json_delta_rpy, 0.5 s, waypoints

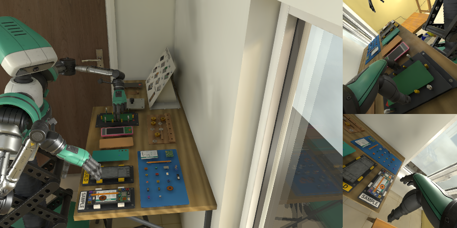R 322 -435 1029, 0 0 -100, 100 0 0, 96, tips 15 -12 123, 21 106 124, 4 106 125, -13 107 122, -28 104 102. L 435 244 888, 1 0 -100, 3 100 0, 86, tips 15 3 124, 24 -97 125, 6 -99 125, -10 -40 66, -21 -39 59. Base. Camera 495 -1339 1761, 13 87 -48, 99 -14 3

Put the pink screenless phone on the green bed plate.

{"right": {"position": {"x": -0.1, "y": -0.2, "z": 0.0}}, "left": {"position": {"x": -1.5, "y": -59.3, "z": 59.6}, "rotation": {"roll": 0.0, "pitch": -0.1, "yaw": 1.6}, "grip": 0.88, "thumb": {"thumb_x": -0.3, "thumb_y": 0.3, "thumb_z": 0.0}, "index": {"index_x": -0.1, "index_y": -0.3, "index_z": -0.2}, "middle": {"middle_x": 1.0, "middle_y": 2.9, "middle_z": 0.0}, "ring": {"ring_x": 0.0, "ring_y": 0.2, "ring_z": -0.5}, "little": {"little_x": -0.2, "little_y": 0.5, "little_z": -0.5}}, "base": {"forward": 0.0, "left": -0.1, "turn_left": 0.0}}
